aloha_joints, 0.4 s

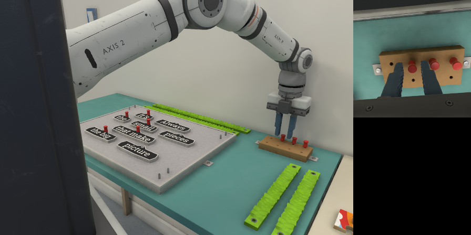R joints 95 61 57 0 62 -18, 1 -712 850, 0 0 -100, -97 -24 0, 26. Torso joints 482. Base. Camera -386 -16 1183, 75 -55 -36, -59 -81 0
[1.654, 1.065, 0.990, 0.002, 1.082, -0.322, 0.23, 0.482, 0.000, 0.000, 0.000]

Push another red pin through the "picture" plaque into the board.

[1.654, 1.080, 0.993, 0.002, 1.062, -0.322, 0.23, 0.482, 0.000, 0.000, 0.001]
